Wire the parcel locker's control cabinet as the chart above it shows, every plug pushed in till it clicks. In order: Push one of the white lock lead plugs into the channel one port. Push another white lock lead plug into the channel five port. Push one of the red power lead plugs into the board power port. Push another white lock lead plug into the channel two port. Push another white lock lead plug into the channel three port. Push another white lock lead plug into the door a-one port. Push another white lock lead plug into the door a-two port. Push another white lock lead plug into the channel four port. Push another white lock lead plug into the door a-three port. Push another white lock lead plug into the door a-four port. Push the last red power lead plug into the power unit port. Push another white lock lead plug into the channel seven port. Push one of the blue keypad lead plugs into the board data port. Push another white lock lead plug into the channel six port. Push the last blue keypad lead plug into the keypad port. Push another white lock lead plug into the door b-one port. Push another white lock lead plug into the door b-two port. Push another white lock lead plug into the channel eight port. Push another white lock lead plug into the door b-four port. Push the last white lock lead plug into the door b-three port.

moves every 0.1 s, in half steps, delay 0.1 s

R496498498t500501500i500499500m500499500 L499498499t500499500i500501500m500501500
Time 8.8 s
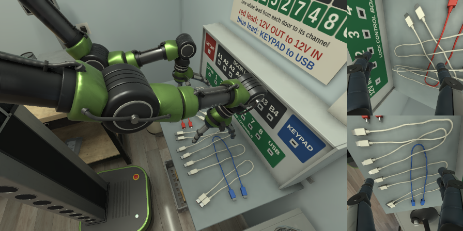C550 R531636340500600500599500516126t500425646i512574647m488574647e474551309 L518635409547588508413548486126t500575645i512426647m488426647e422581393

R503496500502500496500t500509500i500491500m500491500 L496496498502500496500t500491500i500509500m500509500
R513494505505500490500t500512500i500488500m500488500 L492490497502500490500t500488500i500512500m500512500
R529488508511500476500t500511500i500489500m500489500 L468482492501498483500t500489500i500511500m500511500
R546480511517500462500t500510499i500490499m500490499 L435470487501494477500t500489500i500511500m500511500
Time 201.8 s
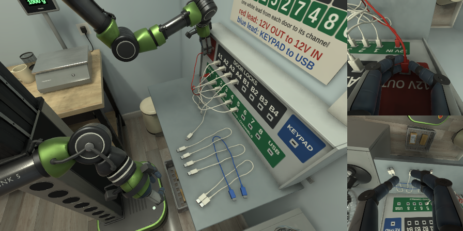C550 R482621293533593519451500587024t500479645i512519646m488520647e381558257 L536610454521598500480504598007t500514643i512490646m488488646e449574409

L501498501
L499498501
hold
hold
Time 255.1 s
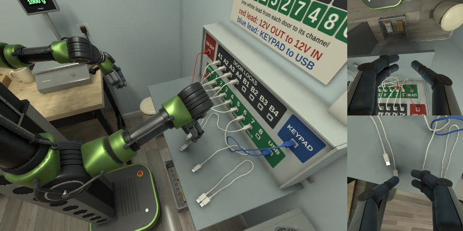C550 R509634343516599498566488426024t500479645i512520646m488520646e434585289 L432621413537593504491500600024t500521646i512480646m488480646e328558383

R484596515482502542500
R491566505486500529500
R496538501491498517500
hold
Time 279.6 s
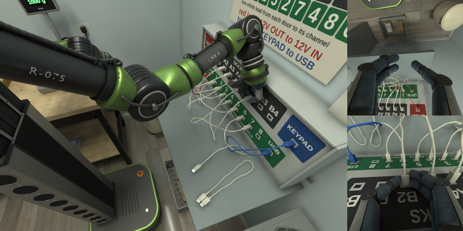C550 R564608366521597515462494592015t500484644i512517646m488516646e477563322 L432622413537593503491500600024t500521646i512480646m488480646e328558383

R439450459544520465500
R421454437563544465500t500498500m500502500
R412464421581568473500t500497501i500501501m500502500
R414482408592588484500t500497501i500501501m500502500
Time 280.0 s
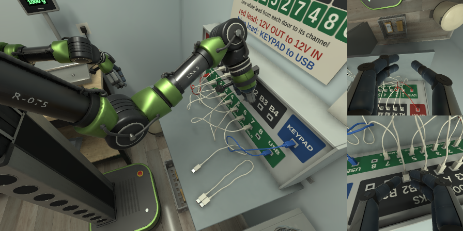C550 R556601361539586533472477593018t500483644i512518646m488518646e465573313 L432621413537593503491500600024t500521646i512480646m488480646e328558383

R420494403596602497500t500497501
R425506397592610510500i500501500
R430514396587614520500
R433522393580618529500
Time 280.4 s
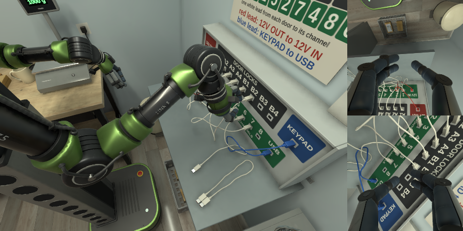C550 R543600344565563542525430567023t500479645i512519646m488519646e441584293 L432621413537593504491500600024t500521646i512480646m488480646e328558383

R435528390575620536500m500501500
R438536385568622543500
R443546381559624549500
R446558378552626555500
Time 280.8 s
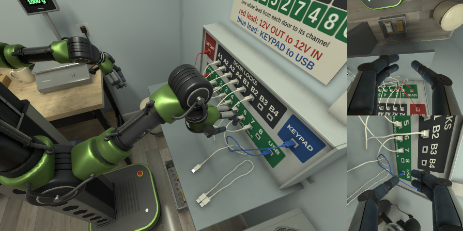C550 R535604329573564524562423514024t500479645i512520646m488520646e432586288 L432621413537593504491500600024t500521646i512480646m488480646e328558383

R450570377546626561500
R454586376538622566500
R460604376530616573500
R467624386520602577500
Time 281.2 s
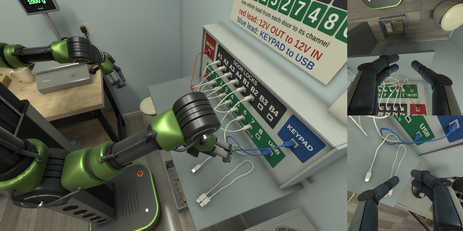C550 R526619306551586494569455444024t500479645i512520646m488520646e428586286 L432621413537593504491500600024t500521646i512480646m488480646e328558383

R473640399513584578500
R483642423506558571500
R490634446504536562500
R495608469501518548500
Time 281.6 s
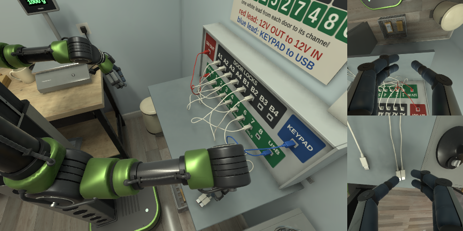C550 R522638293514598488556482419024t500479645i512520646m488520646e436585286 L432621413537593504491500600024t500521646i512480646m488480646e328558383

R496578484500508535500
R496546493499502523500
hold
hold
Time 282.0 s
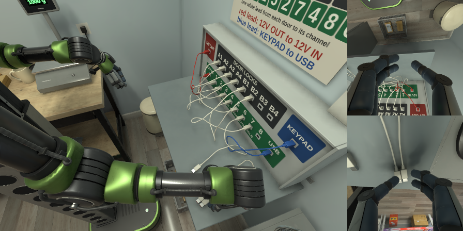C550 R522651290494599488554493416024t500479645i512520646m488520646e448583285 L432621413537593504491500600024t500521646i512480646m488480646e328558383

hold
hold
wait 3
R500500503
hold
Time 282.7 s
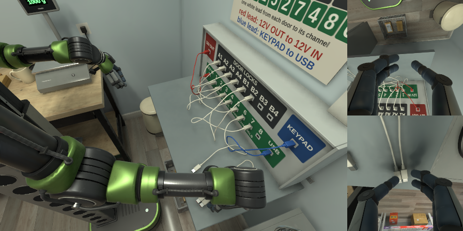C550 R521651290493599488554493416024t500479645i512520646m488520646e450583285 L432621413537593504491500600024t500521646i512480646m488480646e328558383

hold
hold
R502504493500498503500t500501500i500498500m500498500
R506508486500498506500t500503499i500497499
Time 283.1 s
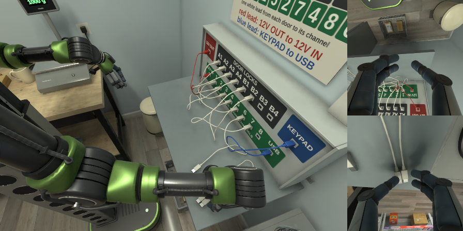C550 R521652290492599487554494416024t500479645i512520646m488520646e450583285 L432621413537593504491500600024t500521646i512480646m488480646e328558383

R509510480501496507500t500501500i500499500
R511512479501496507500t500505499i500496499m500496499
R508514485501496507500t500498500i500501500m500501500
R502514493t500504499i500497499m500496499
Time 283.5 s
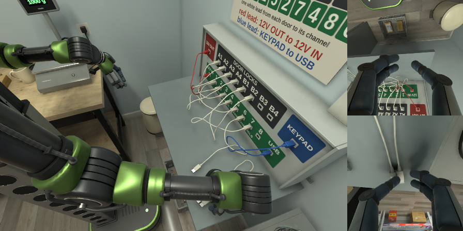C550 R523653288489599488556496417018t500482645i512517646m488517646e453582284 L432621413537593504491500600024t500521646i512480646m488480646e328558383

R496510501t500498501i500501501m500501501
R494506505i500501501
R493504510
R493506510
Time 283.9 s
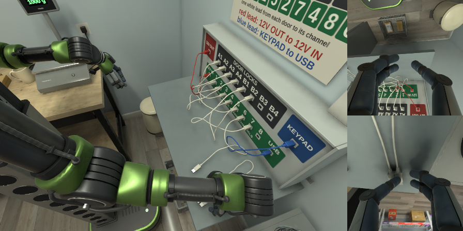C550 R523655288487598488556497417018t500483645i512518647m488518647e455581284 L432621413537593504491500600024t500521646i512480646m488480646e328558383

R491510511t500497501
R491514508
R493516507
R496516504t500499501
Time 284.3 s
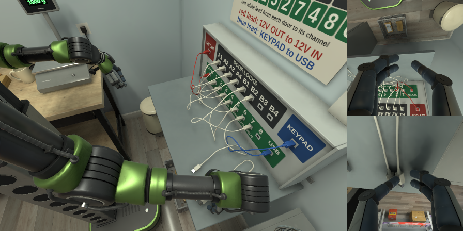C550 R522656289487598488556497417021t500480645i512518647m488518647e455582285 L432621413537593504491500600024t500521646i512480646m488480646e328558383

R496518504
R496518501
R497516500
Rt500501500
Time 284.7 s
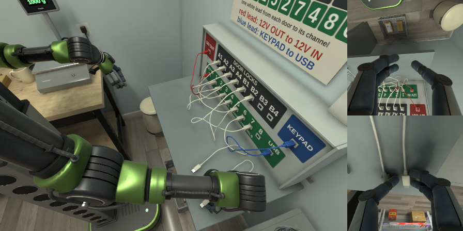C550 R521658290487598488556497417022t500479646i512518646m488518647e455582285 L432621413537593504491500600024t500521646i512480646m488480646e328558383

hold
Rt500502500
hold
hold
R499500499
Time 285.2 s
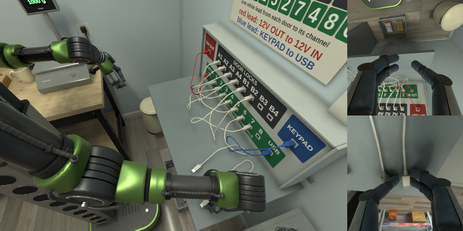C550 R521658290488598488556497417021t500480646i512518646m488518647e455582285 L432621413537593504491500600024t500521646i512480646m488480646e328558383

R499498499
R497498497i500501501
hold
R496500498
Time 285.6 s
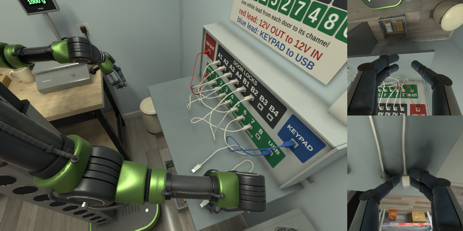C550 R521658290488598488556497417020t500481646i512518647m488518647e454582285 L432621413537593504491500600024t500521646i512480646m488480646e328559383

R497504500
Ri500501500
hold
R497504500
Rt500499500i500501500
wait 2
Rt500505500i500496501m500495500
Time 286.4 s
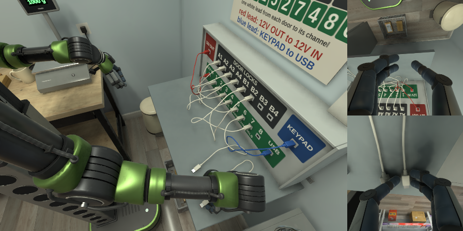C550 R521658290488598488556497417020t500481645i512518646m488518647e454582285 L432621413537593504491500600024t500521646i512480646m488480646e328558383

hold
Ri500496500m500494500
Rt500503500i500494500m500497500
Rt500500499m500499500
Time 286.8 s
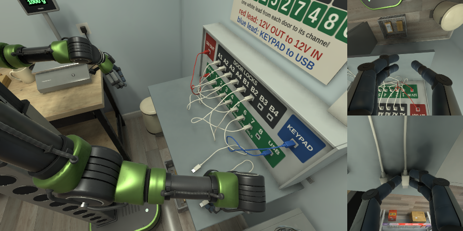C550 R521658290488599488556496417014t500485646i512517647m488514647e454582285 L432621413537593504491500600024t500521646i512480646m488480646e328558383

Rt500502499i500499500m500497499
R496506501t500508497i500495498m500493497
Rt500515494i500490496m500488495
Rt500518492i500486495m500485494
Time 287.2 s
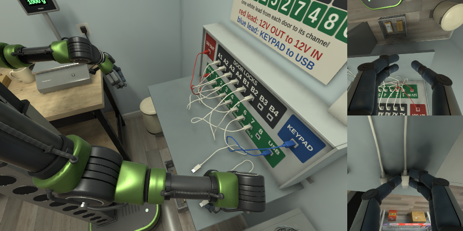C550 R521658290488599488556496417012t500486645i512516647m488513647e454582285 L432621413537593504491500600024t500521646i512480646m488480646e328558383

hold
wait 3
R496502501
R496496501500500497500
R496484501500500492500
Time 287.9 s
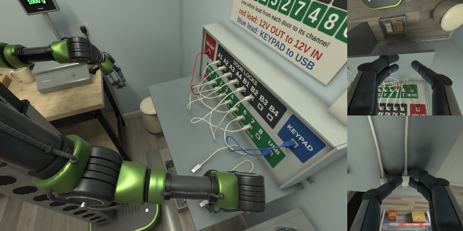C550 R521658290488599488556496417011t500487645i512516646m488513647e454582285 L432621413537593504491500600024t500521646i512480646m488480646e328558383

R498460504501498480500
R501432510500494467500t500510496i500491497m500489496
R501414521499480452500
R505406537495456439500t500511495i500490496
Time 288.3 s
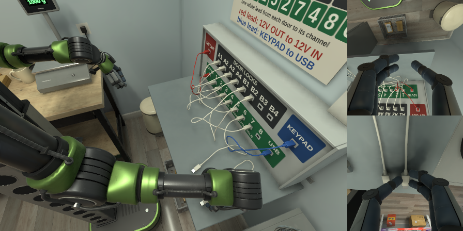C550 R521654290497599488557492418011t500487645i512515646m488513647e448583285 L432621413537593504491500600024t500521646i512480646m488480646e328559383

R510412548489432430500t500513495i500489496m500487495
R515426554485414432500t500515493i500487495m500486494
R520446556479402437500t500516493m500485494
R522460556473396445500t500513495i500489496m500487495
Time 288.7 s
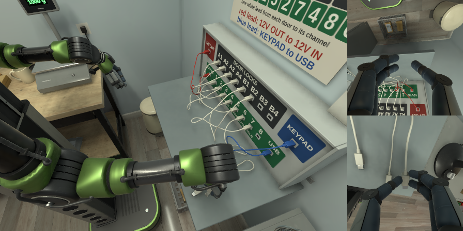C550 R524640297534593488571467438011t500487645i512515646m488513647e432586286 L432621413537593504491500600024t500521646i512480646m488480646e328558383

R527472555468392451500t500511496i500490497m500489496
R529478555463390458500i500491497
R532484555460388463500
R534488556457388469500
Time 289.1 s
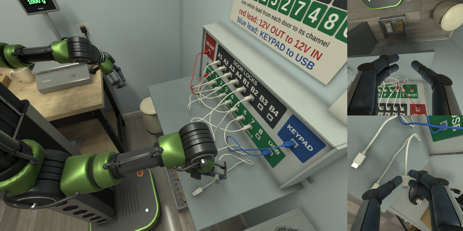C550 R529634307563577506578437498011t500486645i512515647m488513647e424586285 L432621413537593504491500600024t500521646i512480646m488480646e328558383

R536492556453388473500
R541494555450390479500
R544498555444390484500t500513495i500489496
R549500555441392487500t500514494i500488495m500487495
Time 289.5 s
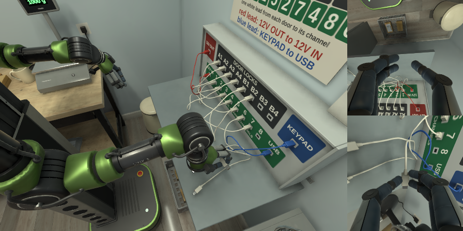C550 R535633316564572526551434555011t500486645i512515647m488513647e428586286 L432621413537593504491500600024t500521646i512480646m488480646e328558383

R555502558437394491500t500516493i500487495m500486494
R560504561434396497500
R573508566431398502500
R587514572428402511500
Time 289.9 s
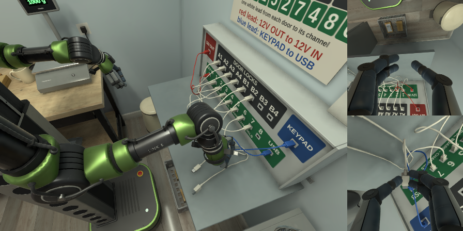C550 R543633324552578534511454588011t500487645i512515646m488513647e436585289 L432621413537593504491500600024t500521646i512480646m488480646e328558383

R600520571434418518500
R606522565447440525500
R595522551461464529500
R572516536475482526500
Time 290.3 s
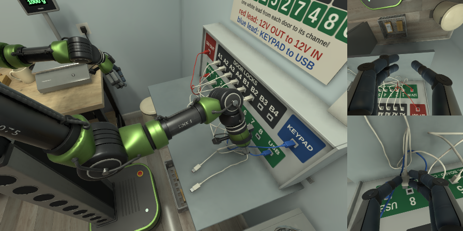C550 R559637336528594521467489594011t500487645i512515646m488513647e464576304 L432621413537593504491500600024t500521646i512480646m488480646e328558383

R545510521485494519500
R521504508
Rt500514494i500489496m500488495
Rt500512495i500491497m500490496
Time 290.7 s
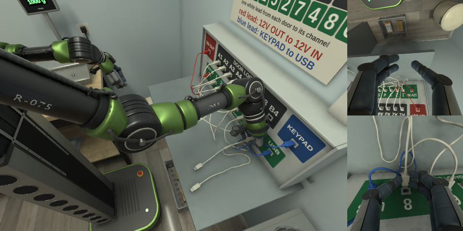C550 R567639340517598514463493593011t500487645i512515646m488513647e474570309 L432622413537593504491500600024t500521646i512480646m488480646e328558383

hold
hold
hold
R504496502500494503500
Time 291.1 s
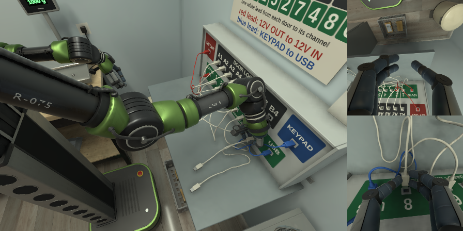C550 R567639339517598514463493593011t500486645i512515646m488513647e475569310 L432621413537593504491500600024t500521646i512480646m488480646e328558383

R510494505498490504500
R513494505498490504500
R511496503
R511498503
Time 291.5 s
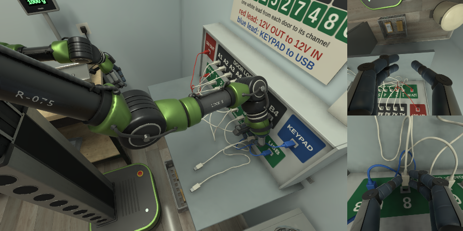C550 R568639340515598514460493591011t500486645i512515646m488513647e477567311 L432621413537593504491500600024t500521646i512480646m488480646e328558383

R511500503
R513498505
R513498505
Rt500513494i500490496m500488495
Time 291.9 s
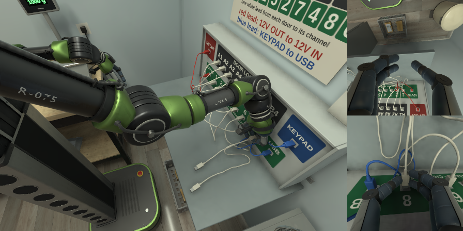C550 R570639341514598514459493591011t500487645i512515647m488513647e479566311 L432621413537593504491500600024t500521646i512480646m488480646e328558383

R507498502500500500500t500515494i500488496m500487495
Rt500516493i500487495m500486494
hold
hold
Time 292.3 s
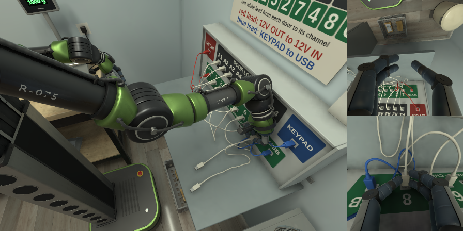C550 R571639341513598513459493591011t500487645i512515646m488513647e480564312 L432621413537593504491500600024t500521646i512480646m488480646e328558383

R504498502t500519491i500484494m500483493
Rt500527485i500478490m500476489
R511498503t500528483i500477489m500475488
R518498505
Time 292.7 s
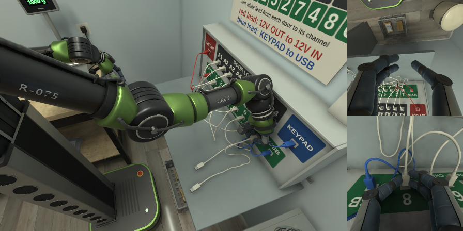C550 R571639341513598513459493591010t500488644i512515646m488513647e481564312 L432621413537593504491500600024t500521646i512480646m488480646e328558383

R525496506i500476489
R528496509
R528496509
hold
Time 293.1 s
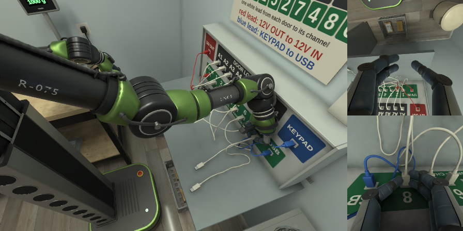C550 R572639341513598513459493591010t500488644i512516646m488513647e483562313 L432621413538593504491500600024t500521646i512480646m488480646e328558383

R508498503
R500498500
R497498500
hold
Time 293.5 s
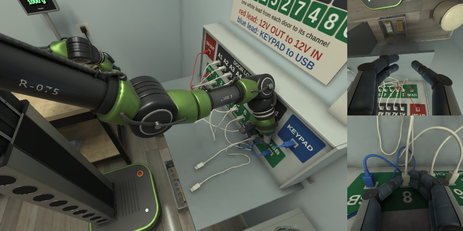C550 R572639341513598513459493591009t500488644i512516646m488513647e483562313 L432621413537593504491500600024t500521646i512480646m488480646e328558383

hold
hold
hold
R499498501t500527485i500477489m500475488
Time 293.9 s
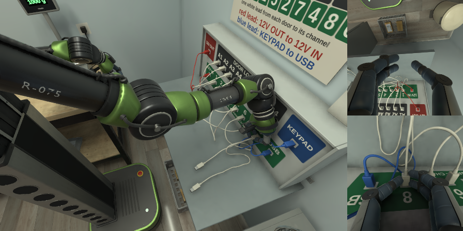C550 R572639341513598513459493591009t500488644i512515646m488513647e482563313 L432621413537593504491500600024t500521646i512480646m488480646e328558383

R497496500501500499500t500519491i500483493m500482492
R493488498505500490500t500504498i500495497m500496497
R486478497511500479500t500492502i500503500m500505500
R465460489524508467500t500491501i500505500m500507499
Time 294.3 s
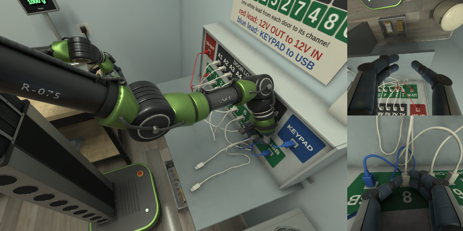C550 R572639341516598514459493591012t500487644i512516646m488514647e481564312 L433622413537593504491500600024t500521646i512480646m488480646e328558383

R441444478535518459500t500491501m500507500
R422446469554542461500t500493501m500504501
R413454466572568468500t500498500i500501500m500501500
R415466468586588480500t500501500
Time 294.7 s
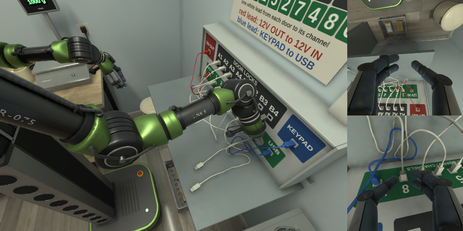C550 R563630339541585532472478594027t500477646i512520646m488521647e457580300 L432621413537593504491500600024t500521646i512480646m488480646e328558383

R420478471592602493500
R426486474593608503500
R427490475590610511500t500501500
R430494475586614521500
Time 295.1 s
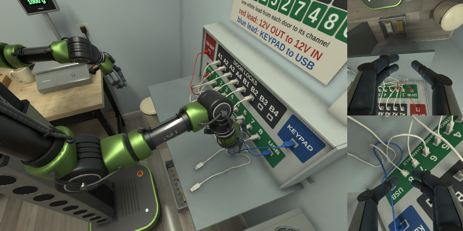C550 R553627335562567540515439578025t500478645i512520646m488520646e444584293 L432621413537593504491500600024t500521646i512480646m488480646e328558383

R430498475581616528500
R431502477577616538500
R433504478571616543500
R436508478565618552500
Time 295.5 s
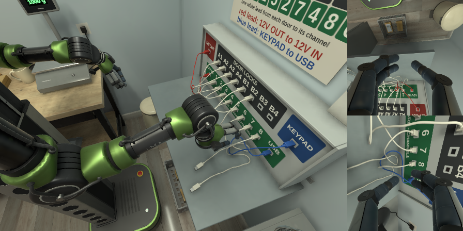C550 R542626332574562525558422522024t500479645i512520646m488520646e433586288 L432621413537593504491500600024t500521646i512480646m488480646e328558383

R437512480559618560500
R437520480550616568500
R438526478544614576500
R440542477531608586500
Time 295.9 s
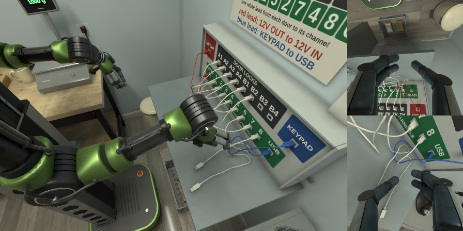C550 R532629328560580503572447456024t500479645i512520646m488520646e431586287 L432621413537593504491500600024t500521646i512480646m488480646e328558383

R443560477523602594500
R450580479510582592500
R461594485499558583500
R473590489494534566500
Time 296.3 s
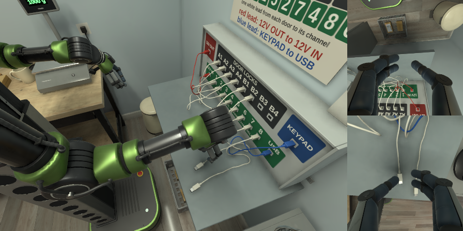C550 R523639324515599493554486417024t500479645i512520646m488520646e440585289 L432621413537593504491500600024t500521646i512480646m488480646e328558383

R486572494491516546500
R493546496495506527500
hold
hold
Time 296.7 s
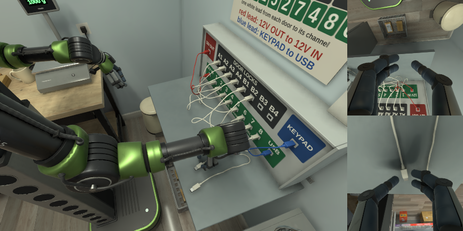C550 R520650323488599489547496412024t500479645i512520646m488520646e452582292 L432621413537593504491500600024t500521646i512480646m488480646e328558383

hold
R497500500
R497500500500500500500
Rt500501500i500499500m500499500
R497502500499496501500t500503499i500498500
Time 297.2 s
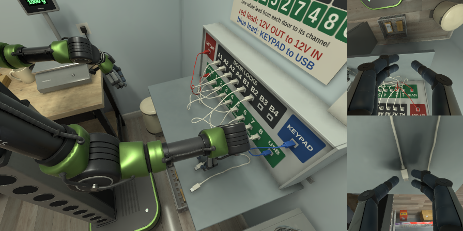C550 R520651323487599489547496412024t500479645i512520646m488520646e453582292 L432621413537593504491500600024t500521646i512480646m488480646e328558383

R496504498499488501500t500501500i500499500m500500501
R496512498499484501500t500504499i500497499m500498499
R494522497501482501500t500499500i500499500m500500501
R496530498500486500500t500503499i500497499m500497499
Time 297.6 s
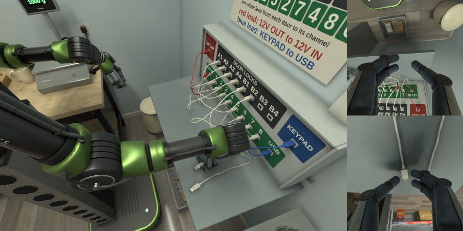C550 R519652323487598488552496415020t500482645i512518646m488519646e454582293 L432621413537593504491500600024t500521646i512480646m488480646e328558383

R496534498t500507498i500494499m500494499
R497530500t500510497i500493498m500492497
R499524499t500497502i500502501m500501501
R499516499500500500500
